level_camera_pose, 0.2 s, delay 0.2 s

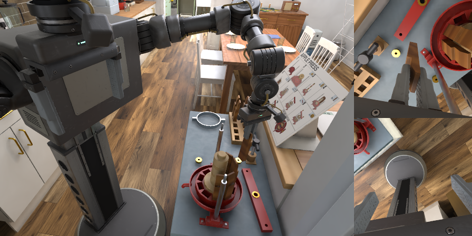R -139 186 279, 0 100 0, -53 0 -85, 110. L 278 503 578, 0 100 0, -93 0 -38, 11. Base. Camera 1502, 1 60 80, 100 -1 0
R465546320500600500447500415110 L569626394500600500407500462011 B500500500

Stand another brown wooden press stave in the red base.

L562628369500600500405500530000
